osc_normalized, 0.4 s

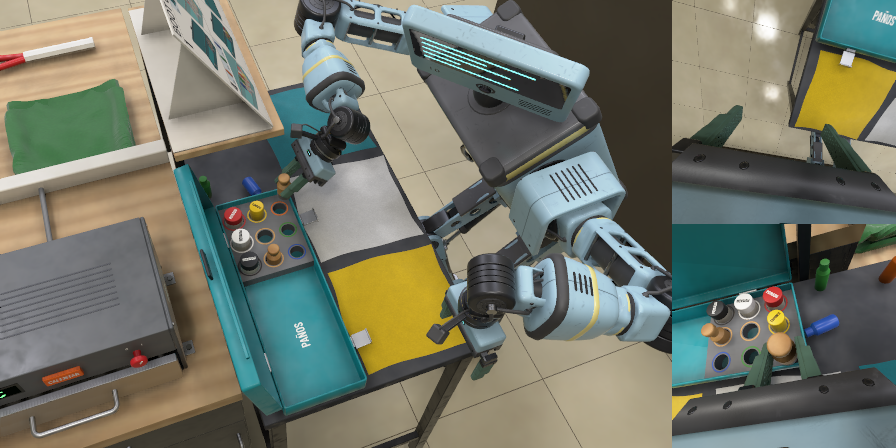R 563 -79 93, 71 2 -70, 2 -100 0, 30. L 406 439 229, 0 0 -100, 0 -100 0, 110. Base. Camera 819 783 1278, -23 -51 -83, -94 35 5

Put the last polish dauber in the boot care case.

[0.153, 0.284, -0.023, -0.006, 0.001, 0.002, 0.59, 0.000, 0.000, 0.000, 0.000, 0.000, 0.000, -1.00, 0.000, 0.000, 0.000]
